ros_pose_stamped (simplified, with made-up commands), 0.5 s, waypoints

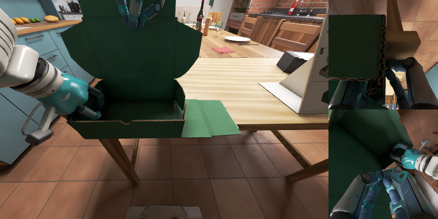R 416 56 995, -5 39 -92, -10 92 39, 0, tips 0 -6 124, 8 0 123, 0 7 124, -8 0 125. L 383 196 803, 44 -4 -90, -63 70 -34, 14, tips 0 13 121, 14 0 121, 0 -14 121, -13 0 120. Base. Head 0 43. Camera 160 0 1012, 73 0 -68, 0 -100 0
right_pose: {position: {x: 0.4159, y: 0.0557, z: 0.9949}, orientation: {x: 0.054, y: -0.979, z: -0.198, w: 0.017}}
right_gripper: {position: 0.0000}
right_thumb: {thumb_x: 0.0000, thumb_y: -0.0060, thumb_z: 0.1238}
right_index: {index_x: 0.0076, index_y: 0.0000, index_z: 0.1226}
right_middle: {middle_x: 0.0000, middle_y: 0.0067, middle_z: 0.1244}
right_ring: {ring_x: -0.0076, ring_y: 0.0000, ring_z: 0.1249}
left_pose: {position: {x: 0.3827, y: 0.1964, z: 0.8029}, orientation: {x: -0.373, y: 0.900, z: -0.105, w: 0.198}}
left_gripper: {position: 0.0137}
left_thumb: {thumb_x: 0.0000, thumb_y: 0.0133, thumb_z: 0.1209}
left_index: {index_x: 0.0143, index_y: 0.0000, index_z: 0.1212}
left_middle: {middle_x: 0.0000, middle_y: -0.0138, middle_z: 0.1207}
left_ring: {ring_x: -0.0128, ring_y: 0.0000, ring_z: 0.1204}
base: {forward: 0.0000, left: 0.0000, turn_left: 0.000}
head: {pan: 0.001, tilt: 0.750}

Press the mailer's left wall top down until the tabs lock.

right_pose: {position: {x: 0.4159, y: 0.0057, z: 1.0049}, orientation: {x: -0.101, y: -0.969, z: -0.202, w: 0.095}}
right_thumb: {thumb_x: 0.0000, thumb_y: -0.0011, thumb_z: 0.1214}
right_index: {index_x: 0.0046, index_y: 0.0000, index_z: 0.1206}
right_middle: {middle_x: 0.0000, middle_y: -0.0004, middle_z: 0.1204}
right_ring: {ring_x: -0.0006, ring_y: 0.0000, ring_z: 0.1208}
left_pose: {position: {x: 0.3819, y: 0.1973, z: 0.8020}, orientation: {x: -0.371, y: 0.901, z: -0.107, w: 0.198}}
left_gripper: {position: 0.0000}
left_thumb: {thumb_x: -0.0010, thumb_y: 0.0107, thumb_z: 0.1198}
left_index: {index_x: 0.0132, index_y: 0.0020, index_z: 0.1214}
left_middle: {middle_x: -0.0030, middle_y: -0.0114, middle_z: 0.1200}
left_ring: {ring_x: -0.0061, ring_y: 0.0020, ring_z: 0.1176}
base: {forward: 0.0002, left: 0.0000, turn_left: 0.000}
head: {pan: 0.000, tilt: 0.749}
